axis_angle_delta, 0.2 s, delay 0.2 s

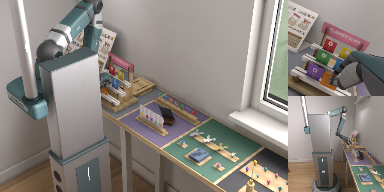R 193 -375 949, 32 -22 -92, -8 -98 20, 0, tips 15 39 124, 16 55 126, 7 44 72. Base. Camera -1543 878 2245, 63 -56 -54, -67 -74 -1

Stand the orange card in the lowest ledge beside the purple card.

position: -1.8 -1.8 -1.3; rotation: 0.51 0.30 -0.81 3.0; thumb: 0.0 0.2 0.0; index: 0.0 -0.2 -0.1; middle: 0.0 0.0 0.0
base: 0.0 0.0 0.0
